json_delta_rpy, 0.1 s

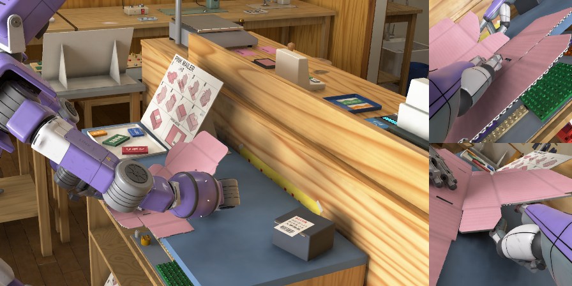R 575 -155 790, 8 31 -95, 25 91 32, 0, tips 41 81 90, 21 144 96, 6 38 67, -9 35 62. L 376 -33 757, 30 -8 -95, -92 25 -31, 30, tips 55 -104 74, 27 -143 95, 4 -155 100, -18 -145 97. Base. Camera -124 -1613 1670, 41 83 -37, 90 -43 3

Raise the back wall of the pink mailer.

{"right": {"position": {"x": -10.4, "y": -0.5, "z": 12.4}, "rotation": {"roll": -0.5, "pitch": -0.1, "yaw": 2.5}, "index": {"index_x": 3.8, "index_y": 1.3, "index_z": -1.2}}, "left": {"grip": 0.16}}
